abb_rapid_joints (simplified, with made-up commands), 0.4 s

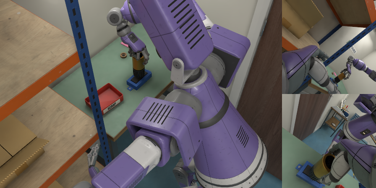R joints 121 47 -111 84 122 -102 -139, 432 -267 156, 0 1 -100, -99 13 0, 66, tips 15 6 125, 24 87 126, 6 87 125, -10 40 66. L joints 8 113 -66 128 50 76 77, 230 243 230, 4 -100 -3, -100 -4 -8, 96, tips 15 12 123, 21 -106 124, 4 -106 125, -13 -107 122. Torso joints 443. Base. Camera -139 625 1170, 34 -54 -77, -86 -50 -3
T_ROB_R: MoveAbsJ [121.5,47.2,-111.4,83.8,121.7,-102.1,-138.8], v10, fine, tool0;
T_ROB_R: g_MoveTo 66.2;
T_ROB_R: Set_thumb [14.7,5.9,124.6];
T_ROB_R: Set_index [23.8,87.2,125.6];
T_ROB_R: Set_middle [6.3,87.0,125.2];
T_ROB_R: Set_ring [-9.9,40.3,65.6];
T_ROB_L: MoveAbsJ [8.0,112.9,-65.9,128.2,50.0,76.3,76.7], v10, fine, tool0;
T_ROB_L: g_MoveTo 96.0;
T_ROB_L: Set_thumb [15.1,12.0,123.1];
T_ROB_L: Set_index [21.1,-105.7,124.2];
T_ROB_L: Set_middle [4.0,-106.2,125.3];
T_ROB_L: Set_ring [-12.5,-106.9,121.5];
Set_torso [443.3];
Set_base [0.0,0.0,0.0];

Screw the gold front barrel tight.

T_ROB_R: MoveAbsJ [121.9,44.2,-111.8,87.2,113.8,-106.3,-151.2], v40, fine, tool0;
T_ROB_R: g_MoveTo 66.5;
T_ROB_R: Set_thumb [14.7,5.8,124.6];
T_ROB_R: Set_index [23.8,87.4,125.6];
T_ROB_R: Set_middle [6.3,87.1,125.2];
T_ROB_R: Set_ring [-10.0,40.6,65.9];
T_ROB_L: MoveAbsJ [7.9,112.7,-65.8,128.1,49.9,76.1,76.8], v10, fine, tool0;
